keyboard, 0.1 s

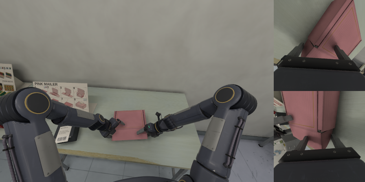R 44 706 369, -66 75 6, 75 65 15, 81. L -135 697 391, 35 89 29, 69 -46 56, 108. Base. Camera 758, 0 66 75, 100 0 0

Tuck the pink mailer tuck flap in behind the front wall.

R> j1 x1 L> d1 f1 x2
